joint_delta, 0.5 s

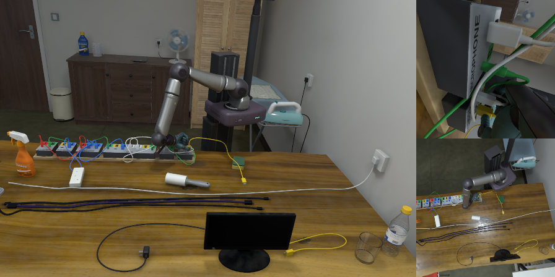R joints 99 74 14 85 154 -94 -69, 37 -260 822, 34 82 -46, -92 38 0, 1, tips 17 35 106, 18 57 109, 7 46 63, -10 42 56, -22 41 51. Torso joints 735. Base. Camera 1424 -1006 1647, -77 47 -43, 49 87 7

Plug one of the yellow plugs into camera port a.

R498514499489499503500499t504522485i505478484m500500500r500500500l501499501 B500500500
